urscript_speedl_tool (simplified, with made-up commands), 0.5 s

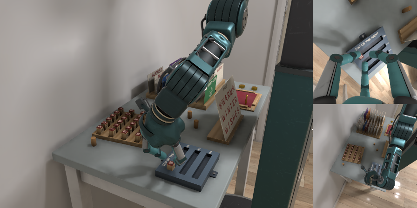R 32 409 576, 20 90 38, 98 -21 -2, 26, tips 0 -21 153, 19 11 152, -18 11 152. Base. Camera 472, -1 43 90, 100 1 0

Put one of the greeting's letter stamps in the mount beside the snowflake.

speedl(in_tool([0.166, -0.113, 0.027, 0.05, 0.00, -0.08]), a=5)
rq_move(214)
set_thumb([0.000, -0.002, 0.000])
set_index([0.002, 0.000, 0.001])
set_middle([-0.002, 0.002, 0.000])
set_base([0.000, 0.000, 0.000])
